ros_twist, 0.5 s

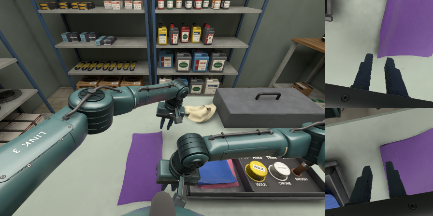R 294 -20 70, 0 23 -97, -3 97 23, 23. L 552 -12 70, 2 22 -97, 5 97 23, 21. Base. Head 0 40. Camera 114 0 546, 77 0 -64, 0 -100 0

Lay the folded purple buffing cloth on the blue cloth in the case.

right_twist: {linear: {x: 0.041, y: -0.004, z: 0.009}, angular: {x: -0.14, y: -0.06, z: 0.54}}
right_gripper: {position: 0.028}
left_twist: {linear: {x: -0.047, y: 0.120, z: 0.007}, angular: {x: -0.13, y: 0.06, z: -0.53}}
left_gripper: {position: 0.029}
cmd_vel: {linear: {x: 0.000, y: 0.000}, angular: {z: 0.000}}
head: {pan: 0.00, tilt: 0.00}
